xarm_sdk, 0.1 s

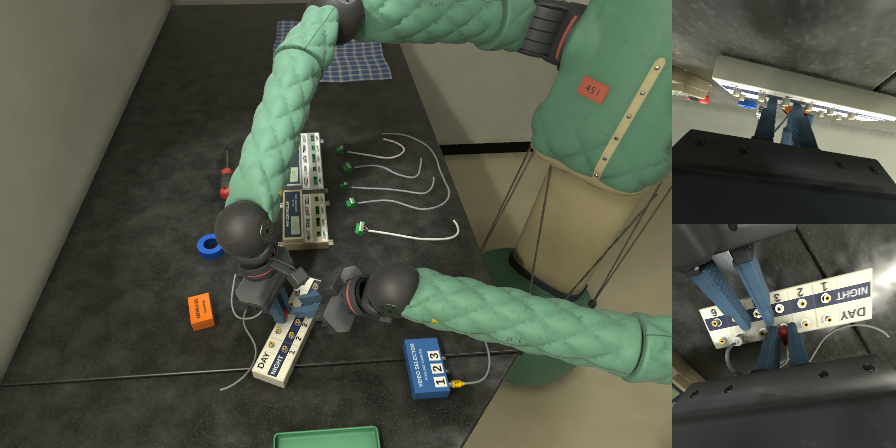R 968 -179 47, -10 20 -97, 90 44 0, 12. L 928 -165 43, 35 -71 -61, 90 44 0, 19. Camera 1230 228 765, -49 -50 -71, -72 69 1
right.set_servo_cartesian([967.5, -178.6, 47.1, 180.0, -13.2, 116.3])
right.set_gripper_position(90)
left.set_servo_cartesian([928.2, -164.5, 43.0, 179.8, 52.1, 115.9])
left.set_gripper_position(150)

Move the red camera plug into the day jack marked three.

right.set_servo_cartesian([967.5, -179.1, 48.3, 180.1, -13.2, 116.3])
right.set_gripper_position(182)
left.set_servo_cartesian([927.2, -165.1, 24.8, 180.0, 50.1, 116.1])
